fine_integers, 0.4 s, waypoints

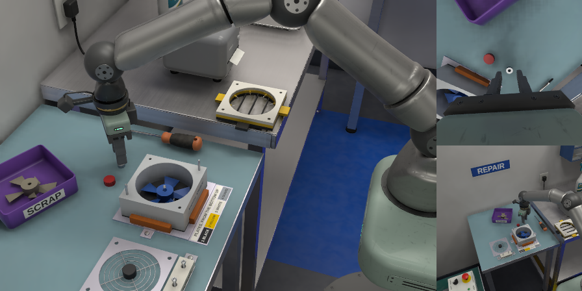R 662 153 839, 0 0 -100, 63 -78 0, 32. Base. Camera 191 894 1586, 24 -72 -65, -95 -32 0
66246,15287,83901,-29638,-10408,42,3241,0,0,0

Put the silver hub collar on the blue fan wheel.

66285,15214,81267,-29649,-10393,-27,3241,2,-1,0
